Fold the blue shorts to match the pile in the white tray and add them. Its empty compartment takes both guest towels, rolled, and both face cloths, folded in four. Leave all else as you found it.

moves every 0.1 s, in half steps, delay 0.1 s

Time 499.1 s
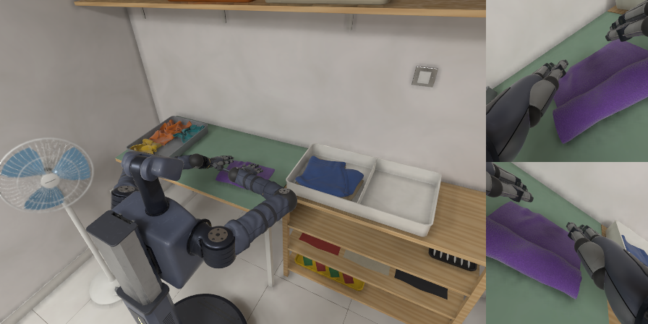C537 R479766557499597525550479584030t555604575i527643597m504653602r483642601l460623585e519712463 L447766579522597510449520417029t556396574i527357597m504347602r482355598l460377585e343724542

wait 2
Lt510508505i499504506m500502503
Lt522533520i497515515m500512510r501506506l501501502
Lt514563538i496524520m500529519r503517515l503503504
Lt480585544i496531521m500535518r504523518l507509510
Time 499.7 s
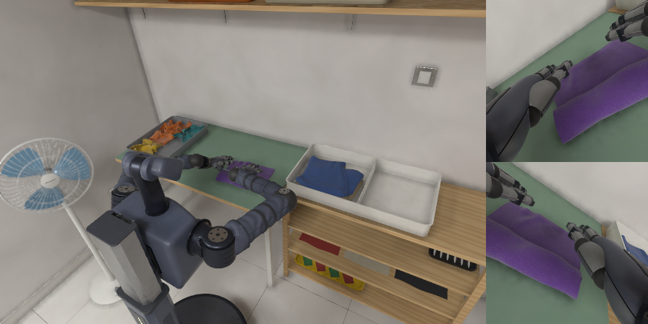C537 R479766557499597525550479584030t555604575i527643597m504653602r483642601l460623585e519712463 L446766579522597510449520417035t566406581i525362603m504350606r482356599l460377585e343724542

Lt442585530m500532512r504528516l510515514
Lt449557512i498514507m500520505l508512510
Lt466529499r501514505
Lt488511497l502504503
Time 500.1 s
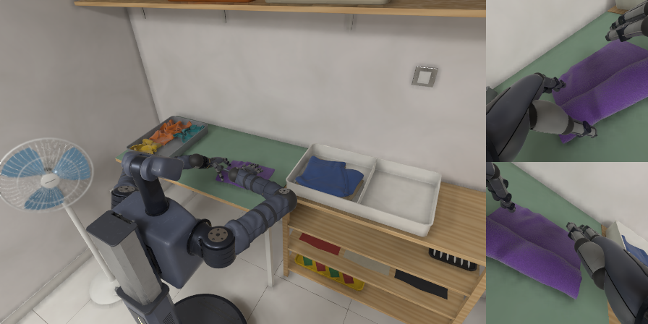C537 R479766557499597525550479584030t555604575i527643597m504653602r483642601l460623585e519712463 L446766579522597510449520417095t528502626i521393624m504390625r487387620l470391599e343724542

Rt501500500r499504495 Lt493504499l501503502
Rt511492504i499495505m500498502 Ll501503502
Rt523467520i497487513m500487511r501498502l500499501 Ll501501501
Rt514438538i495472523m500471519r503484513l503494507
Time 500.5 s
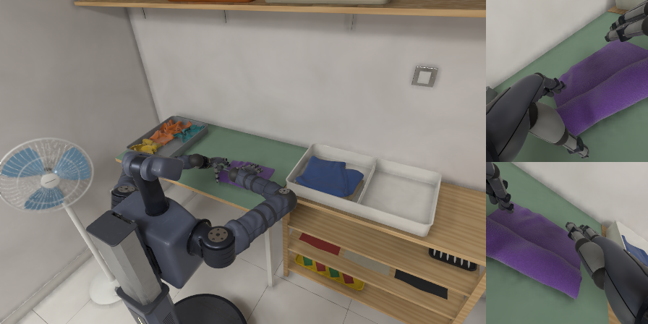C537 R479766557499597525550479584032t561600577i526640600m504652603r482643600l460623585e519712463 L446766579522597510449520417096t515512623i521394624m504394625r487393622l472396602e343724542

Rt480415544i496470521m499466518r504475517l508488513
Rt441414530i497480512m499470511r504474514l510486513
Rt449444513i499487506m500480505
Rt466471499r501491503l503496503
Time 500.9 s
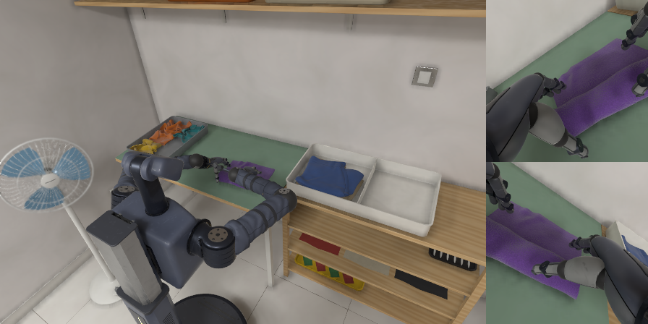C537 R479766557499597525550479584082t550517624i522611622m504617623r486618619l468612597e519712463 L446766579522597510449520417096t515512623i521394624m504394625r487393622l472396603e343724542

Rr500494501l502496503
Rt494495498r500496501
R501498502t497503501i500496501m500496500r500494500l501496503 L501500502t500495501i500504501m500504500r500504500l500503502
R506500509497500503500t499508502i500498501m500499500r500495500 L504500505497498499500t500492502i500502501m500501500r500505500
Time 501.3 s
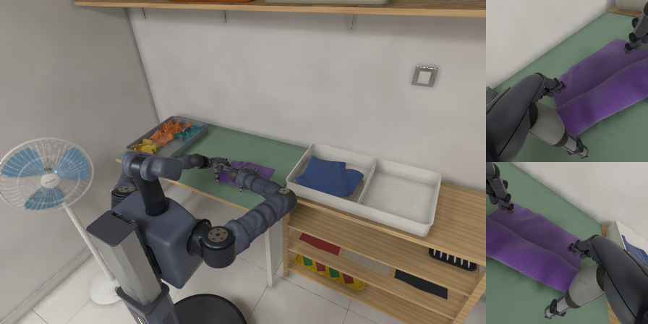C537 R479766557499597525550479584096t516488623i521606624m504606625r488607622l472605602e519712463 L446766579522597510449520417096t515512623i521394624m504394625r487393622l472396603e343724542

R510500515496500506500t500515503i500495501m500496500l500497502 L506500510494498500500t500484503i500506502m500504500
R517502521493500509500t500503501i500498501m500499500 L509502516490500502500t500497501i500503501m500501500e516488509
R519506525491500510500t500496499i500499500m500497500 L512504519486502503500t500504499i500502500m500503500
R519508525491500510500 L511508517486500503500
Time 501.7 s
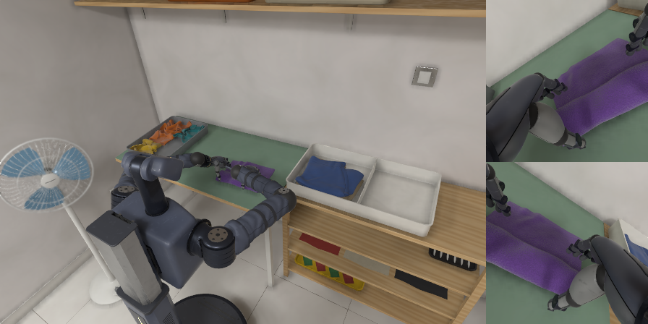C537 R481766560494598521551486585090t515498626i521601626m504603625r488602622l472601604e518712464 L448766581521598505449515415088t515502626i521400626m504397625r487398622l472399604e346722543

R515508520491500510500 L508510514486500503500t500504499
R510510513493500509500 L504510511488500503500
R506512509494500507500 L505512507490500502500
R504518505495500504500e492502507 L504518505
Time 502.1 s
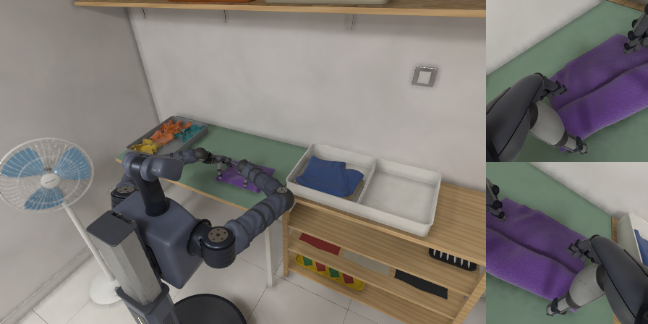C537 R484768564487598515552494585094t515492624i521601625m504601625r488602622l472601604e517713465 L450768584519598496448506415092t515508624i521403627m504399625r487398622l472399604e349722544

R503522503495502504500e493502505 L501522504496500501500
R503528501 L501528502496500501500
R501530502496500501500 L503530501496500501500
R500526500496500501500 L500528500497500503500
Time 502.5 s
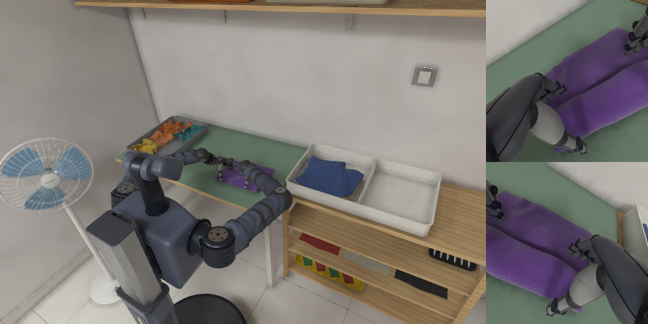C537 R484773565484598512552498585094t515492624i521601625m504601625r488602622l472601604e515714466 L450773584518598492448502414092t515508624i521403627m504399625r487398622l472399604e351723544

R500518500 L500518500
R500510500 L500508500
R500502500 L500502500
hold
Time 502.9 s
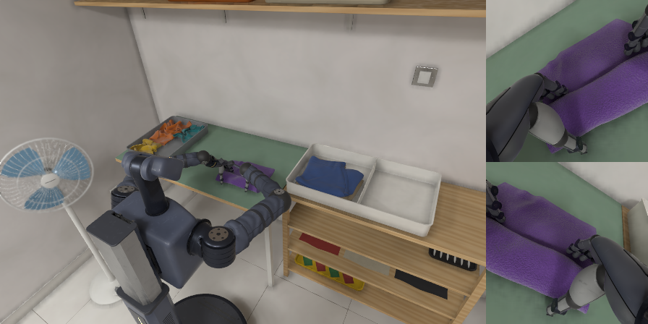C537 R484777565484598510552500585094t515492624i521601625m504601625r488602622l472601604e514717466 L450777585516598491448500414092t515508624i521403627m504399625r487398622l472399604e352725543

hold
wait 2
R501498497
hold
R500498500
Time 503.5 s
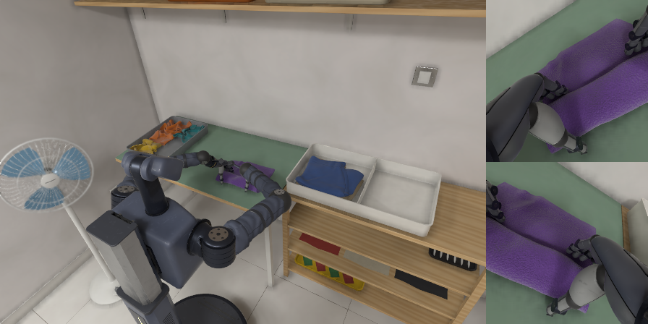C537 R484777565484598510552500585094t515492624i521601625m504601625r488602622l472601604e514717466 L450777585517598491448501414091t515508624i521403627m504399625r487398622l472399604e352725543

hold
hold
R496500495 L498500494
R494500490 L494500490
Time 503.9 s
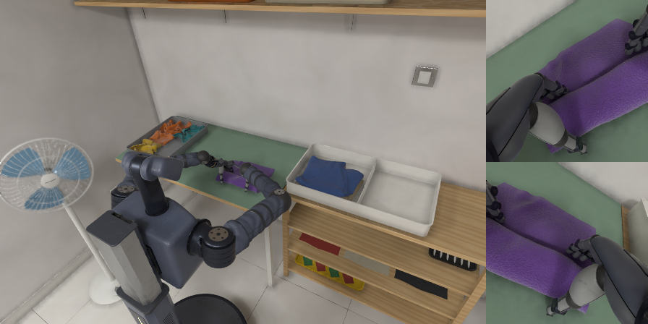C537 R484777565484598510552500585094t515492624i521601625m504601625r488602622l472601604e514716466 L450777585517598491448501414091t515508624i521403627m504399625r487398622l472399604e352725543

R492500486 L490500487
R489500483 L489498483
R488500481 L488500481498500501500
R488500481 L488500481
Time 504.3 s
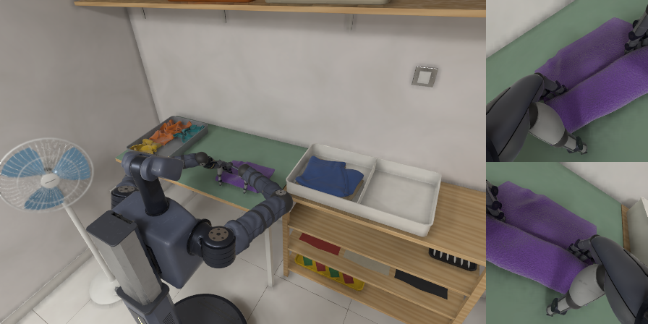C537 R482777561484598510552500585094t515492624i521601625m504601625r488602622l472601604e515717465 L448777581517598491448501414092t515508624i521403627m504399625r487398622l472399604e350725543

R488500481 L486500482
R486500482498498501500 L486500482
R485500480e507494495 L488500481
R488500481 L488500481i501495498
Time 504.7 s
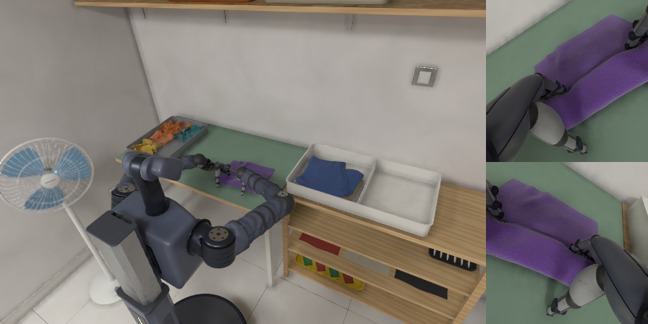C537 R479777558484598510552500586094t515492624i521601625m504601625r488602622l472601604e517717463 L445777577516598490448500414092t515508624i521403627m504399625r487398622l472399604e346725542

R488500481 L487500479i501495498
R488502481 L487502479i501495498
R488500481 L486502482i500495497
R486500482 L488500481i500495497
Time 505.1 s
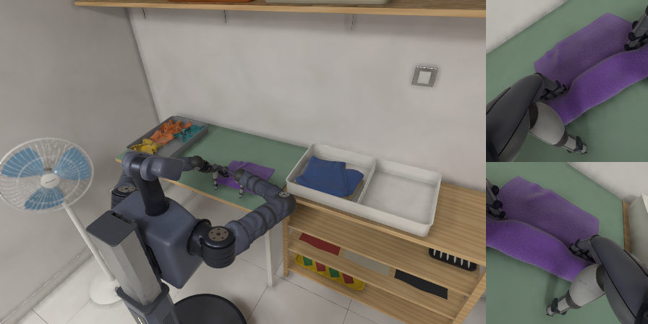C537 R477777553484598510552500586094t515492624i521601625m504601625r488602621l472601604e518717462 L443777573516598490448500414093t515508624i521401626m504399625r487398621l472399604e343725541

R486500482 L488500481i500494496
R488502481 L488500481i500492496e484492498
R488500481 L488500481i500495497
R488500481 L489500483i500501501r501501500
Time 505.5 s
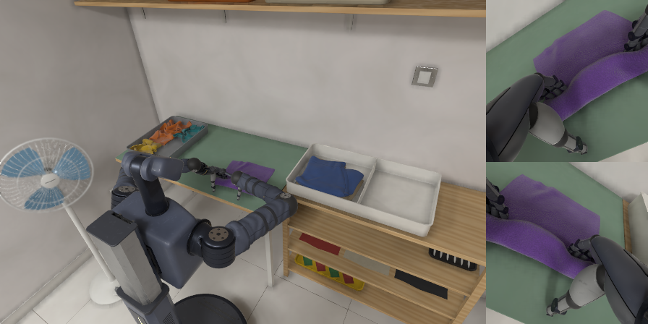C537 R474777549483598510552500586094t515492624i521601625m504601625r488602621l472601604e519717461 L440777569516598490448500414096t515508624i521394623m504398625r487398621l472399604e339724540

R490500485 L490500487i500505503
R492502490e502494499 L494500490
R496500495
Rr500499500 Lr499500500
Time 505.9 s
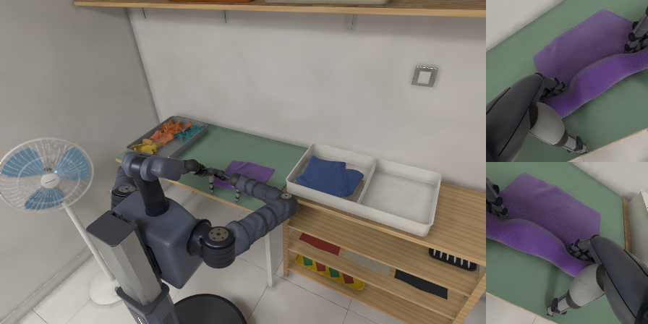C537 R472777547484598510552500586095t515492624i521602625m504601625r488602621l472601604e520717460 L438777567516598490448500414095t515507624i521398625m504398625r488398621l472399604e337724540

hold
L499500498i500502500m499501500
L500500500
R505498507 L503496507
R507494512 L507492512m500501500
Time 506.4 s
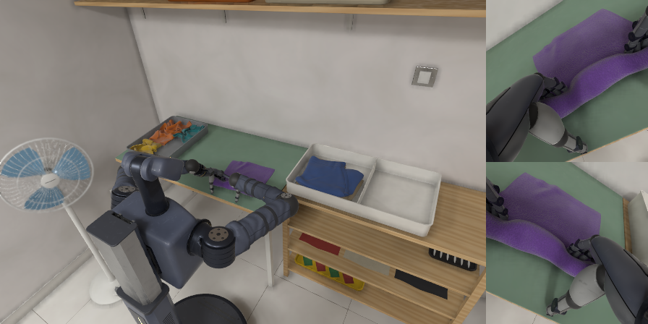C537 R472777547483598509552501586095t515492624i521602625m504601625r488602621l472601604e520717460 L438777567516598490448500414093t515507624i521399625m503399625r487398621l472399604e337724540

R507488512504498499500 L509486511502502499500
R506480510505498496500 L506480509504504499500i500499500m501500500
R503470503506496493500 L501472504507506497500
R499464498507494491500 L499464498512508497500
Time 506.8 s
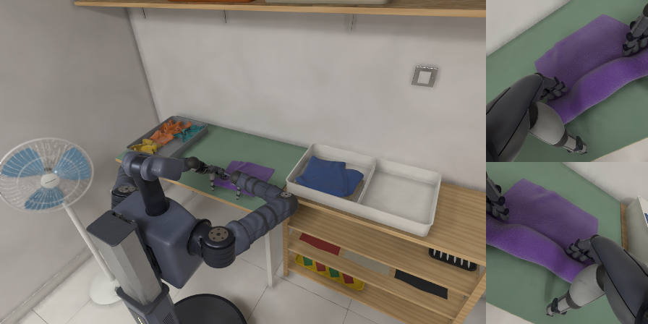C537 R474773549486598512550497587094t515492624i521602625m504601625r488602621l472601604e520715461 L440773569517598492446503416094t515508624i521399625m504399625r487398621l472399604e337723540

R499464496509492490500 L499462496514508497500
R499468496509492490500 L499466496514508497500
R498478494509492490500 L498478494514508497500
R495490493511492491500 L497490493513508495500
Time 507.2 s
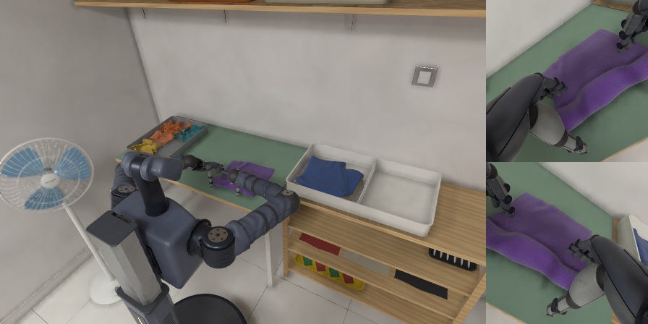C537 R473766549492598517545488589094t515492624i521602625m504601625r488602621l472601604e522712460 L439766569519598500442512420094t515508624i521399625m504399625r487398621l472399604e335721540

R491496489514492492500e506498493 L493498488512508493500
R489500483514492492500 L489500483514508492500
R486500476513492490500 L486502476514508492500
R482502471513492490500 L484502472514508492500
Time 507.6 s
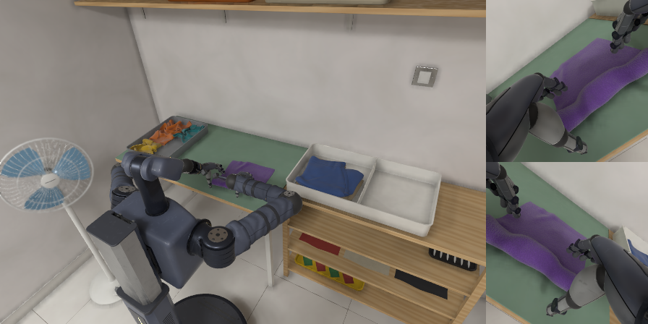C537 R472766546497596526538477589094t515492624i521602625m504601625r488602621l472601604e523712458 L438766566524597509438523425094t515508624i521399625m504399625r487398621l472399604e331722538

R480506467514492492500 L482504466515508490500
R480508467514494492500 L481506464513508490500
R482506473510494494500 L485506469510506494500
R487504479507496495500e501504497 L489504478507504497500
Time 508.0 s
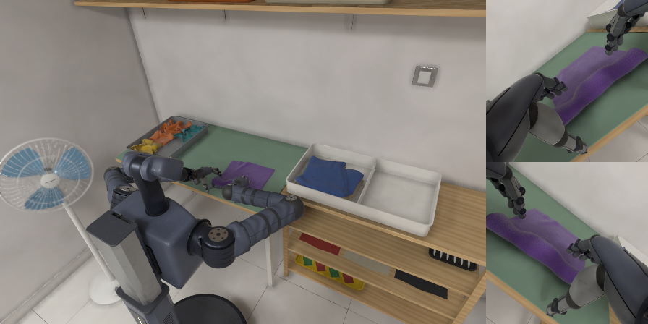C537 R467767540502593536532465588094t515492624i521602625m504601625r488602621l472601604e525715455 L434766559531593518436535432094t515508624i521399625m504399625r487398621l472399604e323723533

R494502490 L496504489504504499500
L499502496
R500500500500500500500
hold
R500500500
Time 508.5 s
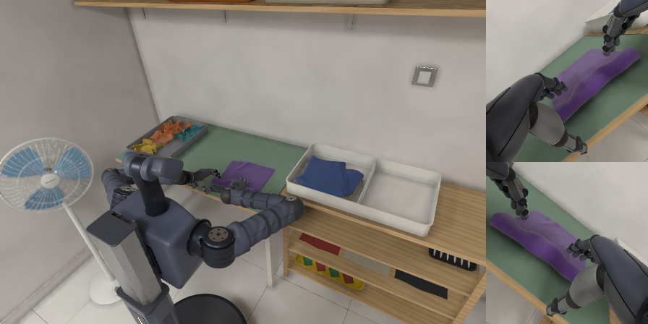C537 R466767538503592538530463588094t515492624i521602625m504601625r488602621l472601604e525716455 L433767557533592519435537434094t515508624i521399625m504399625r487398621l472399604e321723531

hold
Lt516490502i500493497m500496500r500499500
Lt547463496i502480491m500486498r500491498l499498499
Lt558434478i504470483m500467491r498479493l496493496
Lt538416459i505467476m500457481r497471487l492487490
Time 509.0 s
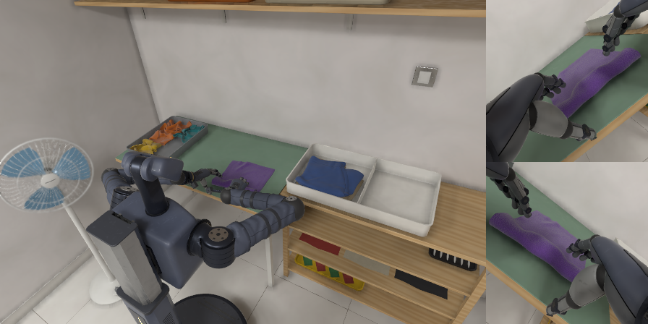C537 R466767538503592538530463588094t515492624i521602625m504601625r488602621l472601604e525716455 L433767557533592519435537434079t561475621i523380617m504383623r487388619l471397603e321723531

Lt497422454m500469484r496473485l490482484
Lt479451470m500482487r497479484l492485486
Li501496495m500492492l495491491
Lt490494497r499493493l498496495
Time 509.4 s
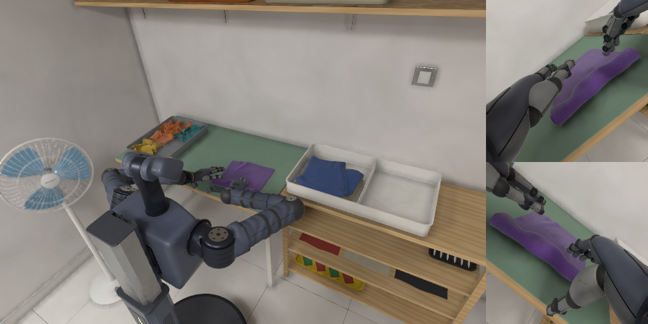C537 R466767538503592538530463588094t515492624i521602625m504601625r488602621l472601604e525716455 L433767557533592519435537434030t559398575i527358598m504349604r483358601l461379588e321723531

Lt496498499l499498497
Rt517510502i500507498m500503500r500501500 Lt498499500
Rt545535496i502519492m500514498r499509498l499502499
Rt557564479i504534479m500533491r498521493l496506496
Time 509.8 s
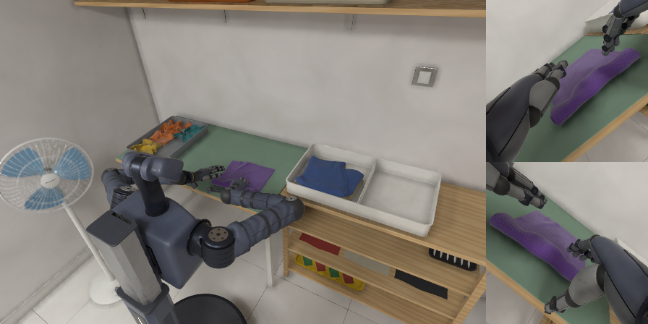C537 R466767538503592538530463588093t525497626i521606624m504603625r488602621l472601604e525716455 L433767557533592519435537434030t556396575i527357597m504347602r482355597l461380589e321723531

Rt538582460i505532476m500543481r496532485l491517487
Rt500578454m500531484r496529483l490519484 Lt501500499
Rt483550468i502510490m500517487l492517483
Rt482524486m500508492r499510491l496508491 Lt500500499
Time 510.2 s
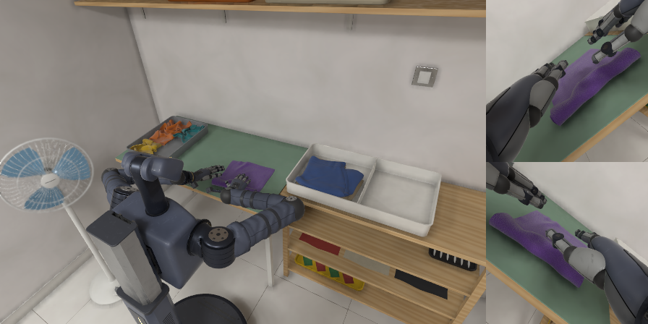C537 R466767538503592538530463588033t567595578i526639603m504648607r483639604l462620590e525716455 L433767557533592519435537434029t556396574i527357597m504347602r482355597l461380589e321723531

Rt491508495i500504496r499506494
Rt494503499l499502497
R500508500500498500500i500500499 L502506499
R499518503502498499500i500501499 L503516497501500497500
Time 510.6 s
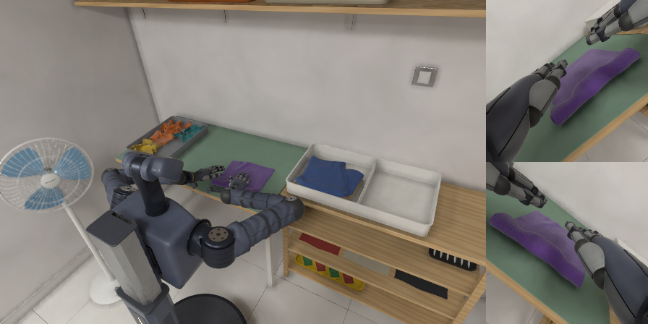C537 R466767538502592538530463588029t557604574i526641600m504653602r482645598l461621588e525716455 L433767557533592519435537434029t555396574i527357597m504347602r482355597l461380589e321723531

R498526505502498499500i500500499 L505526496501502497500e504506500
R496530506502496499500i500501499 L507530497502504499500e503508501
R496534506502496499500i501502497 L507532497502504499500
R498534505504496499500i501503496 L505532496501504497500
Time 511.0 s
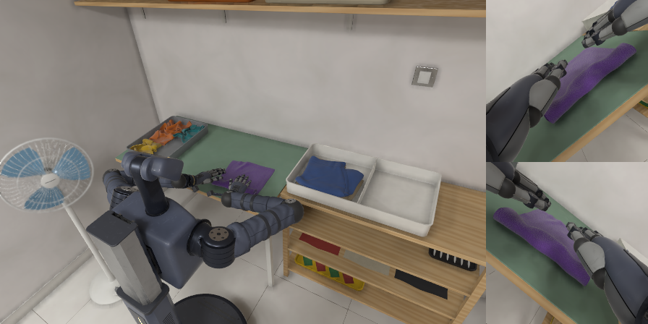C537 R466773539502592539528462588029t555604574i526641600m504653602r482645598l461621588e524719455 L434773557534592520434538436029t555396574i527357597m504347602r482355597l461380588e321725531

R499534503i500500499 L504532499503502497500
R501534502502498499500i500499500e496514500 L502534499504502499500
R499534503502498499500i500503496 L502534499502502499500
R501532504502498499500 L503534501
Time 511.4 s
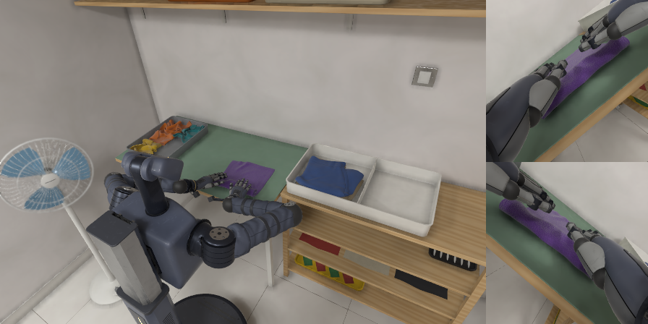C537 R466781540502591541525459588028t555604574i526638603m504653602r482645598l461621588e523725455 L435781556536591521433541438029t555396574i527357597m504347602r482355597l461379588e322730530

R501534502 L501534502
R503532501 L501532502
R501526502 L501526502
R501518502i500499500 L501518502
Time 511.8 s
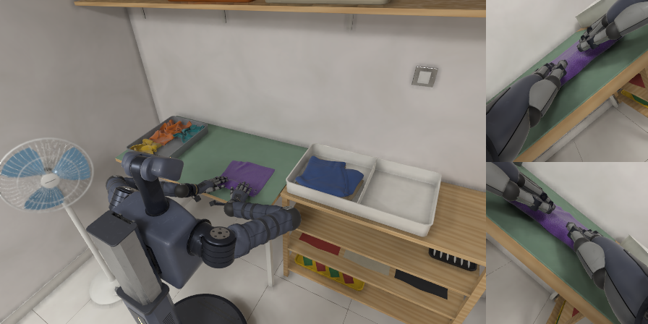C537 R466787541502591541525459588029t555604574i526641601m504653602r482645598l461621588e522728454 L436787557536591520433541438029t555396574i527357597m504347602r482355597l461379588e323733529

R500508500i500503496
R500504500l499502497 L500502500
Ri501505493l499502496 Ll499497497
Ri501504494l499503496 Ll499497496
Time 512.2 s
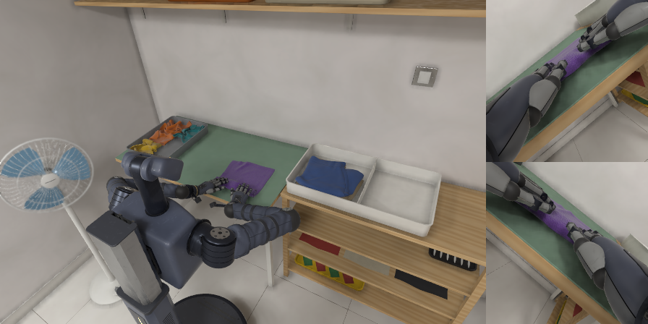C537 R466789541502591542524459588029t555604574i526641600m504653602r482645598l460621587e521730454 L436789557536591521433541438029t555396574i527357597m504347602r482355597l461379588e324734529

Ri501504494l499503495
Ri500501497l500501497
Ri500500498l500501496 Ll500501501
Ri500499500
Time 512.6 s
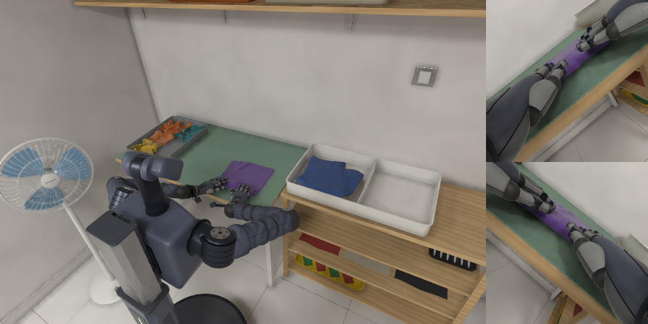C537 R466789541502591542525459588030t555604574i527642599m504653602r482645598l460623585e521730454 L436789557536591521433541438029t555396574i527357597m504347602r482355597l460376584e324734529

Ri500501498l499502494
Rl500500499
Rl500499503
hold
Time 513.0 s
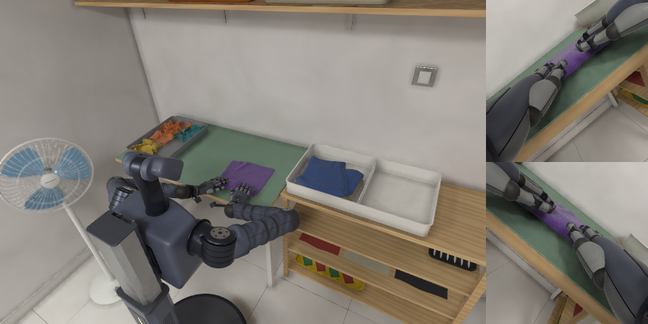C537 R466789541502591542525459588030t555604574i527643597m504653602r482645598l460624582e521730454 L436789557536591521433541438029t555396574i527357597m504347602r482355597l460377585e324734529

Rl500498504
Rl500500501
hold
hold
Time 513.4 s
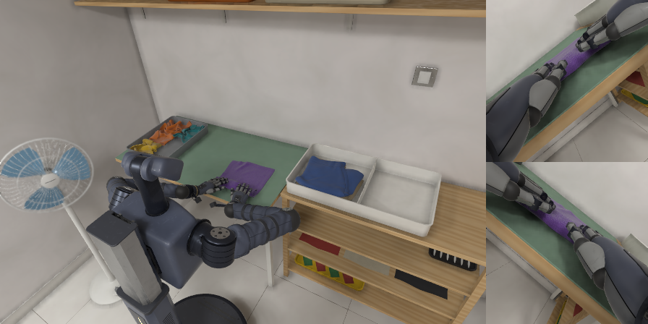C537 R466789541502591542525459588030t555604574i527643597m504653602r482645598l460623585e521730454 L436789557536591521433541438029t555396574i527357597m504347602r482355597l460377585e324734529

R504500505 L504500505
R506500510 L506500510
R509500516e499490507 L510500515
R510500520 L512500519
R513500521 L513502521
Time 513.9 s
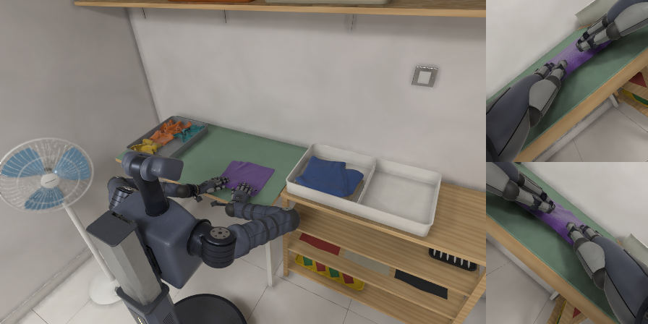C537 R467789544502591542525459588030t555604574i527643597m504653602r482645598l460623585e521729455 L437789559536591521433541438029t555396574i527357597m504347602r482355597l460377585e326735530

R513502521 L513502521
R512502519 L513500521
R512500519l500499500 L512500519
R513500521 L512502519
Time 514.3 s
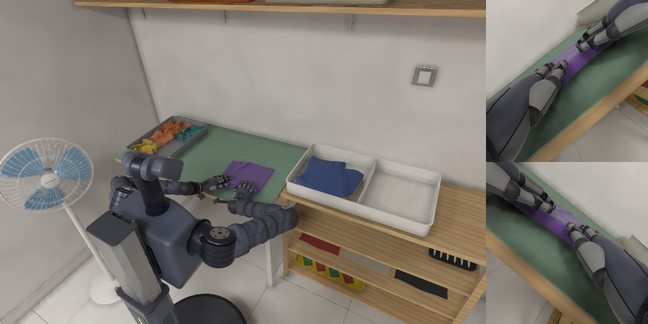C537 R470790547502591541525459588030t555604574i527643597m504653602r482645598l460623585e520728455 L440789564536591520433541438029t555396574i527357597m504347602r482355597l460377585e328735531

R511500522 L513500521e515494511
R511500522 L513500521500502500500
R513500521 L513500521
R512502519e497492508 L513502521
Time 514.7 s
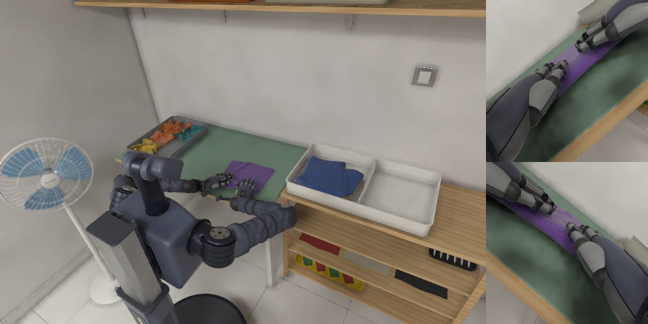C537 R472790552502591541525459588030t555604574i527643597m504653602r482645598l460622585e520728457 L442789568536591520433540438029t555396574i527357597m504347602r482355597l460377585e331734533

R513502521 L511500522
R513500521 L511500522
R513500521 L513500521
R512500519 L513500521
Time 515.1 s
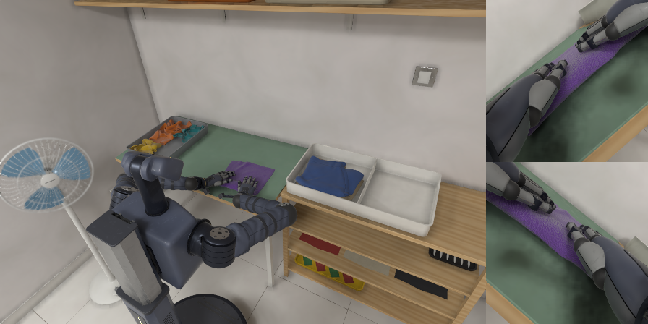C537 R475790557502591541525459588030t555604574i527643597m504653602r482645598l460622585e519727458 L445790573536591520432540438029t555396574i527357597m504347602r482355597l460377585e334734535

R512502519 L513500521
R513500521 L512502519
R513500521 L513502521
R511500522 L513500521
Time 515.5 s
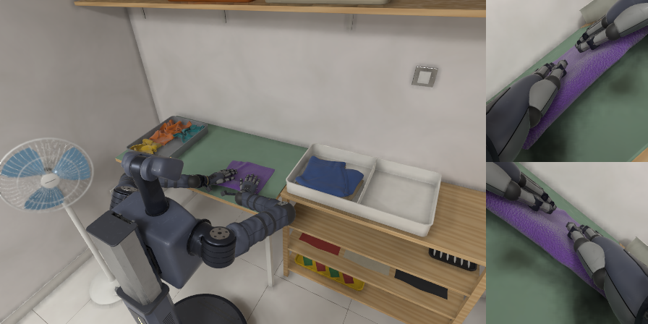C537 R478790561502591541525460588030t555604574i527643597m504653602r482645598l460622585e517727460 L448790577536591520432540438029t555396574i527357597m504347602r482355597l460377585e338734536

R513500521e492492512 L513500521
R513500521 L513500521
R513500521 L513500521
R510502520 L512500519
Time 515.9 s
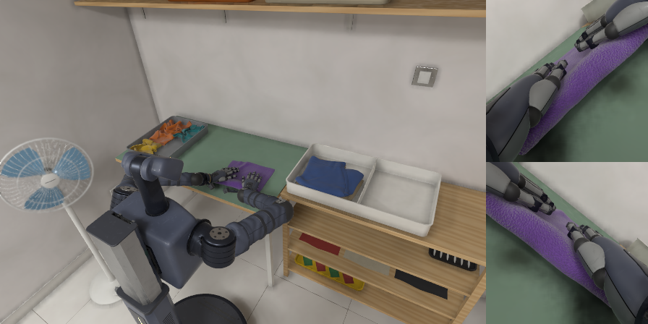C537 R481790566502591541525459588030t556604574i527643597m504653602r482645598l460622585e516726462 L451790582536591520433540438029t555396574i527357597m504347602r482355597l460377585e342734538

R512502519 L512500519
R510500515 L509500516
R506500510 L506500510
L502500506
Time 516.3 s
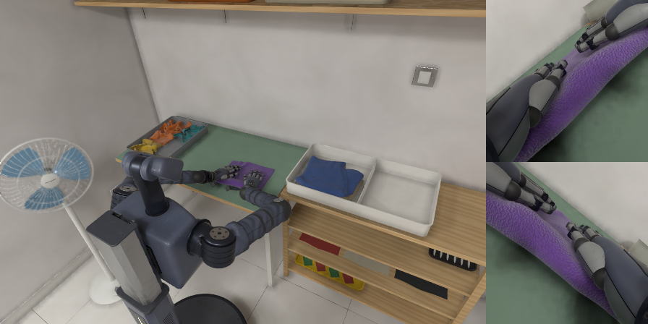C537 R483791570502591541525459588030t556604574i527643597m504653602r482645598l460622585e514726464 L453790586536591520432540438029t555396574i527357597m504347602r482355597l460377585e345734539

L501500502
hold
hold
R503488503 L500488500503500501500
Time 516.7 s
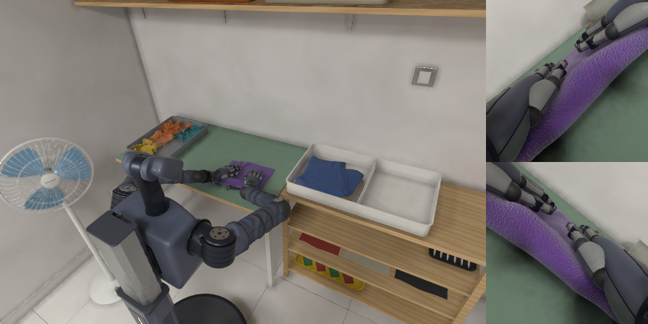C537 R483791570502591542525459588030t556604574i527643597m504653602r482645598l460622585e513726464 L453790586536591520433540438029t555396574i527357597m504347602r482355597l460377585e346734539

R506476504500502496500 L499476503506500500500
R505468502503502492500 L499470503509500501500
R501470497503500492500 L497470497509500501500e490488502
R495474487504500494500 L493474488508500499500e482492499
